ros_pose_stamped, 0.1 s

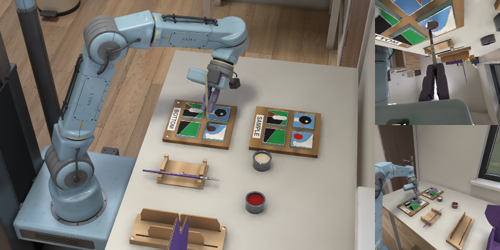R 438 99 99, -18 -71 -68, 97 -25 1, 6. Camera 672 -1070 1193, -17 70 -70, 98 21 -3
pose: {position: {x: 0.4383, y: 0.0993, z: 0.0992}, orientation: {x: 0.725, y: 0.561, z: -0.314, w: 0.249}}
gripper: {position: 0.0057}

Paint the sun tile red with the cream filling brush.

pose: {position: {x: 0.4453, y: 0.0983, z: 0.0972}, orientation: {x: 0.724, y: 0.562, z: -0.316, w: 0.244}}
gripper: {position: 0.0000}
